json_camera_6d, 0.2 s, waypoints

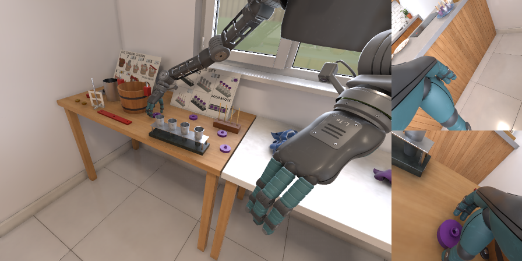R -243 -107 1140, -6 84 53, -65 37 -66, 66, tips 15 6 124, 24 88 126, 6 87 125, -10 40 66. L 133 97 280, -6 84 54, 89 -20 41, 96, tips 15 12 123, 21 -106 124, 4 -106 125, -13 -107 122. Base. Camera 562, 6 -84 -54
{"right": {"position": [-0.243, -0.107, 1.140], "rotation": [0.756, 0.387, -0.528, -0.652, 0.369, -0.662], "gripper": 0.066, "thumb": [0.015, 0.006, 0.124], "index": [0.024, 0.088, 0.126], "middle": [0.006, 0.087, 0.125], "ring": [-0.010, 0.040, 0.066]}, "left": {"position": [0.133, 0.097, 0.280], "rotation": [-0.456, -0.502, 0.735, 0.888, -0.202, 0.413], "gripper": 0.096, "thumb": [0.015, 0.012, 0.123], "index": [0.021, -0.106, 0.124], "middle": [0.004, -0.106, 0.125], "ring": [-0.013, -0.107, 0.122]}, "base": [0.000, 0.000, 0.000]}

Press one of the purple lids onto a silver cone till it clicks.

{"right": {"position": [-0.243, -0.100, 1.145], "rotation": [0.756, 0.389, -0.527, -0.652, 0.371, -0.661], "gripper": 0.056, "thumb": [0.015, 0.012, 0.124], "index": [0.024, 0.085, 0.126], "middle": [0.006, 0.084, 0.125], "ring": [-0.010, 0.040, 0.066]}, "left": {"position": [0.133, 0.097, 0.281], "rotation": [-0.455, -0.503, 0.735, 0.888, -0.202, 0.412], "gripper": 0.096, "thumb": [0.015, 0.012, 0.123], "index": [0.021, -0.106, 0.124], "middle": [0.004, -0.106, 0.125], "ring": [-0.013, -0.107, 0.122]}, "base": [0.000, 0.000, 0.000]}
